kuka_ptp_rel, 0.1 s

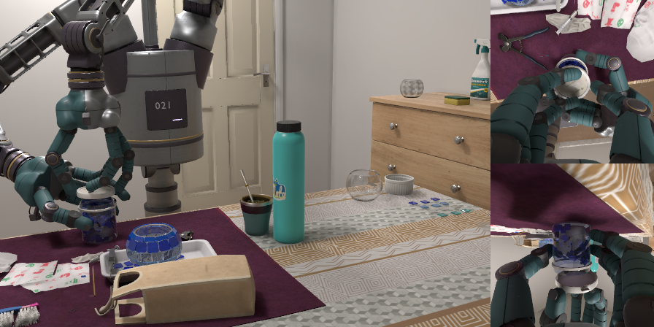R joints 92 103 70 92 -55 33 -172, 698 -330 63, 64 65 -41, -71 71 0, 77, tips 0 -55 232, 37 49 235, 0 50 235, -37 80 235. L joints -36 83 -3 59 -17 50 128, 688 -327 142, 1 -1 -100, -16 -99 1, 88, tips 0 58 232, 37 7 220, 0 -59 235, -37 7 220. Torso joints 238. Camera 1967 -456 473, -90 37 -23, 39 92 -2

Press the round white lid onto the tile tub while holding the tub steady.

R: GRIP(61.6)
L: GRIP(72.8)
